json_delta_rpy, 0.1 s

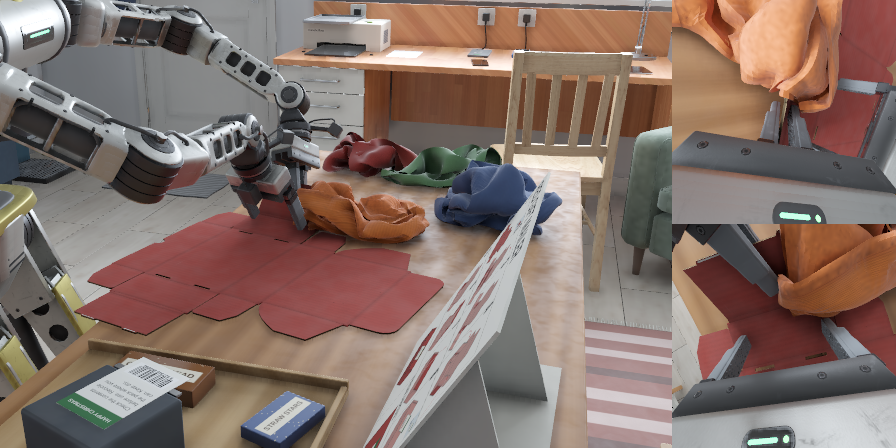R 441 194 30, 26 41 -88, 85 -53 0, 100. L 478 257 40, 8 -53 -85, -46 -77 44, 13. Base. Camera 579 -1168 534, -2 93 -35, 100 2 1

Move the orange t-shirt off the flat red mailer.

{"right": {"position": {"x": 0.4, "y": -0.3, "z": -2.8}}}
